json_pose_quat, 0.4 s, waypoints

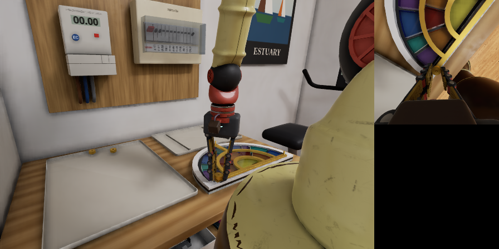R 324 -216 54, 0 0 -100, -96 -28 0, 23. Base. Camera 92 251 361, 57 -76 -30, -80 -60 0
{"arm": {"position": [0.324, -0.216, 0.054], "rotation": [0.001, 0.801, -0.598, -0.002], "gripper": 0.023}, "base": [0.000, 0.000, 0.000]}

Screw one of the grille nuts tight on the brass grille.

{"arm": {"position": [0.325, -0.216, 0.055], "rotation": [0.002, 0.472, -0.881, 0.000], "gripper": 0.000}}
